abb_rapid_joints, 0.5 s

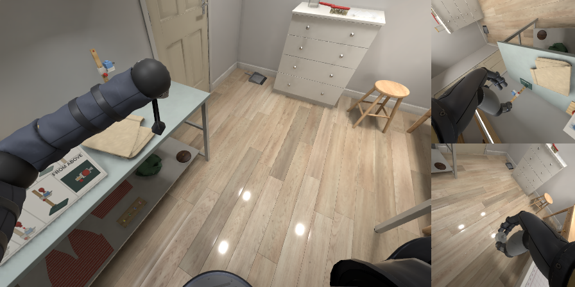R joints -40 41 87 95 -109 97 151, 146 -685 992, -10 10 -99, 95 -29 -12, 20, tips 15 30 124, 24 65 125, 6 65 124, -10 43 56, -22 41 51. L joints 76 20 -69 99 23 -97 -26, 638 109 1130, 58 73 -37, -58 69 43, 38, tips 15 -20 125, 24 -73 125, 6 -73 125, -10 -40 66, -22 -39 59. Torso joints 733. Base. Head -12 49. Camera 124 -17 1442, 65 -13 -75, -20 -98 0
T_ROB_R: MoveAbsJ [-40.0,40.8,86.8,94.6,-108.7,97.3,150.6], vmax, fine, tool0;
T_ROB_R: g_MoveTo 20.0;
T_ROB_R: Set_thumb [14.8,29.9,124.0];
T_ROB_R: Set_index [23.5,64.7,124.5];
T_ROB_R: Set_middle [6.1,65.1,124.4];
T_ROB_R: Set_ring [-10.1,43.3,55.6];
T_ROB_R: Set_little [-21.8,41.4,50.8];
T_ROB_L: MoveAbsJ [76.3,20.2,-68.6,99.3,22.6,-97.0,-25.6], vmax, fine, tool0;
T_ROB_L: g_MoveTo 38.1;
T_ROB_L: Set_thumb [14.5,-20.1,124.5];
T_ROB_L: Set_index [24.1,-73.4,125.5];
T_ROB_L: Set_middle [6.0,-73.1,125.2];
T_ROB_L: Set_ring [-9.6,-40.0,65.7];
T_ROB_L: Set_little [-21.6,-39.5,59.4];
Set_torso [732.7];
Set_base [0.0,0.0,0.0];
Set_head [-11.5,48.6];

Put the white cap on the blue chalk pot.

T_ROB_R: MoveAbsJ [-40.0,40.8,86.5,95.0,-108.8,97.3,151.0], vmax, fine, tool0;
T_ROB_R: g_MoveTo 5.0;
T_ROB_R: Set_thumb [18.4,59.5,112.6];
T_ROB_R: Set_index [20.9,47.2,117.8];
T_ROB_R: Set_middle [5.8,52.3,119.3];
T_ROB_R: Set_ring [-10.2,43.6,55.4];
T_ROB_R: Set_little [-21.4,41.4,50.8];
T_ROB_L: MoveAbsJ [76.2,20.4,-68.6,99.1,22.7,-96.7,-25.8], vmax, fine, tool0;
T_ROB_L: g_MoveTo 38.6;
T_ROB_L: Set_thumb [14.6,-19.6,124.2];
T_ROB_L: Set_index [24.3,-73.8,125.6];
T_ROB_L: Set_middle [5.9,-73.5,125.3];
T_ROB_L: Set_ring [-9.7,-40.7,64.9];
T_ROB_L: Set_little [-21.4,-39.5,59.5];
Set_base [118.1,4.8,4.9];
